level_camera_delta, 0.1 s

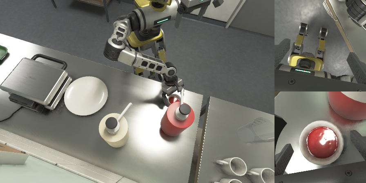R 236 843 365, 29 87 -40, -81 0 -59, 110. L 235 481 583, 0 100 0, -90 0 -44, 110. Camera 1758, 2 90 44, 100 -2 0

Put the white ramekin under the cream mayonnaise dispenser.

R503511494500500500500 L500500500
